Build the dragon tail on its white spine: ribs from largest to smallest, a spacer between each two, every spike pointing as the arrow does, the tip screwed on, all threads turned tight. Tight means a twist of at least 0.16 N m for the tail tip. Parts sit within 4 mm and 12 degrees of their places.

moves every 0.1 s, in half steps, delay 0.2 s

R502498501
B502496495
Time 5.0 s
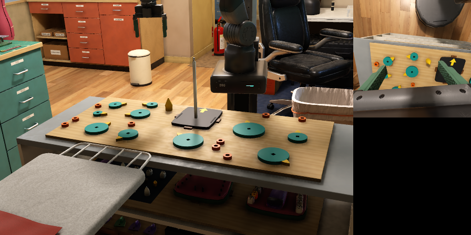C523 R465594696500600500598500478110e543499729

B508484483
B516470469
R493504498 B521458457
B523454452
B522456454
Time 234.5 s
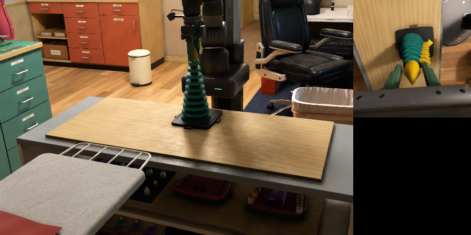C523 R507604631500600500524500597044e531500709

R498500501498414501460
R499498502500446500460
R501498504500478500460
R501498502500494500500
R501498502500498500465
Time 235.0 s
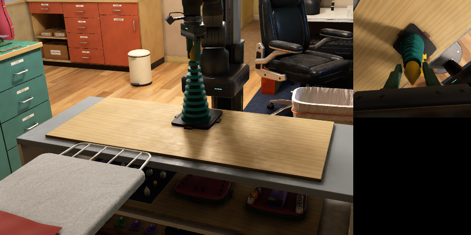C523 R507604631500600500454500589044e531500709

hold
hold
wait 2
R501498502500532500500
R501498502500564500500
R501498502500588500500
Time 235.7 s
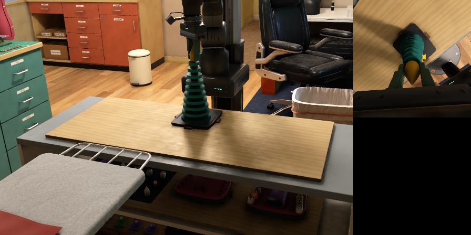C523 R507604631500600500461500592031e531500709

R500498500500600500500
R500498500500606500500
R500498500500608500500
R501498502500608500500
R501498502500608500500
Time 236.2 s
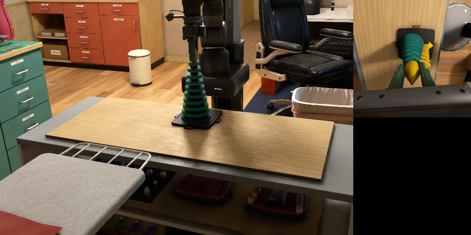C523 R507604631500600500548500588031e531500709

R500498500500608500500
R500498500500608500500
R500498500500608500500
R500498500500608500500
R500498500500608500500
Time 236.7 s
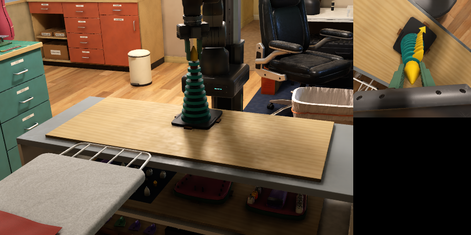C523 R507604631500600500600500507031e531500709

R500500500500608500500
R500500500500606500500
R500500500500606500500
R500500500500608500500
R500500500500608500500
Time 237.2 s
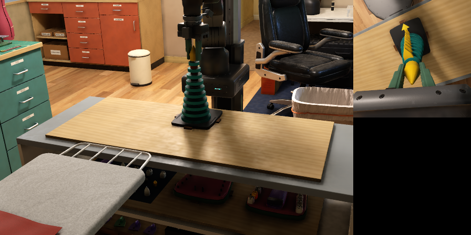C523 R507604631500600500561500421031e531500708

R500500500500608500500
R500500500500608500500
R500500500500608500500
R500500500500608500500
R500500500500608500500
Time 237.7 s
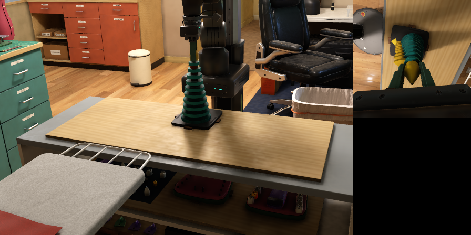C523 R507604631500600500467500406031e531500708

R500500500500606500500
R500500500500598500500
R501500502500586500513
R501500502500554500500
R501500502500522500500
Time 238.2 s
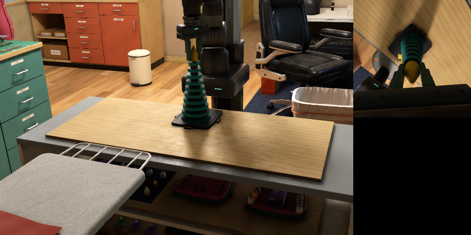C523 R507604631500600500405500469031e531500708

R501500502500506500500
hold
hold
R499498502
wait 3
R500498500500470500500
R500498500500436500500
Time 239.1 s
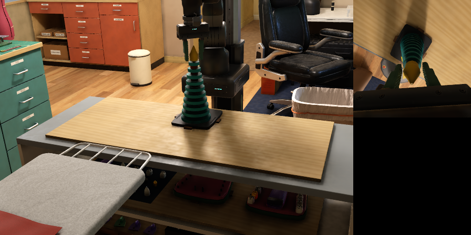C523 R507604631500600500402500479044e531500708

R501500502500412500500
R501500502500400500500
R501498502500394500500
R501498502500392500500
R501500502500392500500
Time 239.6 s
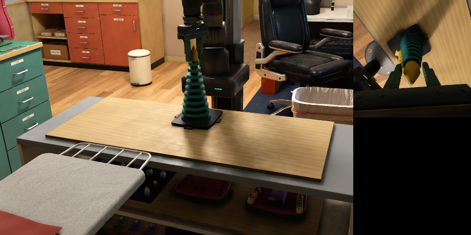C523 R507604631500600500438500422044e531501708

R499500502500392500500
R499498502500394500500
R501498502499394498500
R501500502500392500500
R501500502500392500500
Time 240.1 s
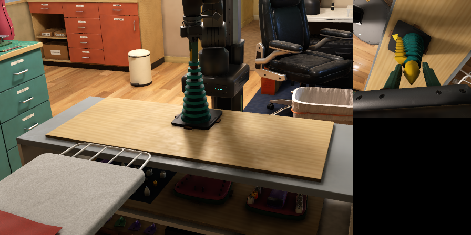C523 R507604631500600500531500405044e531500708

R501498502500392500500
R499498502500392500500
R499498502500394500500
R501500502500394500500
R501500502500392500500
